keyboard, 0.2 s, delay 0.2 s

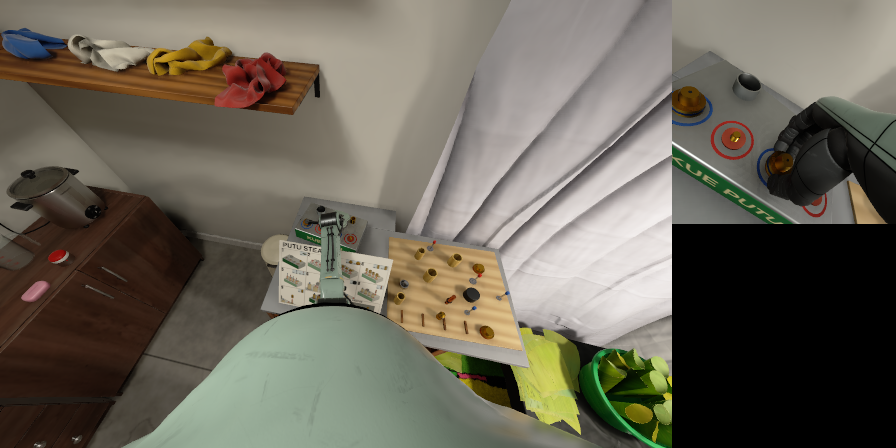R 16 888 622, -1 100 0, 35 0 94, 31, tips 19 30 148, 31 79 150, 8 81 149, -13 50 68. Base. Camera 1767, 2 80 60, 100 -2 0

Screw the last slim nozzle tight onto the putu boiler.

> d1 e14 x15
